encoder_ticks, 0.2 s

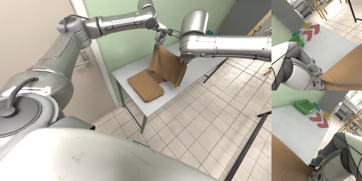R joints 92 45 -80 118 61 -102 119, 643 -80 1128, 6 -3 -100, 88 -48 6, 4, tips 16 33 135, 26 52 135, 2 54 137, -11 51 131. L joints 80 49 -65 94 75 -58 24, 755 84 1128, 5 -4 -100, -76 65 -6, 2, tips 16 -36 136, 26 -54 136, 10 -56 137, -11 -53 133. Torso joints 765. Base. Head 20 54. Camera 125 26 1453, 54 20 -82, 35 -94 0
3094,2558,1135,3392,2739,888,3400,4,16,33,135,26,52,135,2,54,137,-11,51,131,2957,2604,1314,3122,2904,1391,2326,2,16,-36,136,26,-54,136,10,-56,137,-11,-53,133,765,0,0,2048,2278,2667

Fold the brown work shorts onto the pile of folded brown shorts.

3100,2550,1107,3355,2700,910,3382,0,20,70,119,19,34,126,5,42,130,-11,52,131,2952,2583,1319,3073,2893,1426,2302,0,21,-75,119,19,-34,125,6,-43,130,-11,-51,132,765,0,0,2048,2278,2667
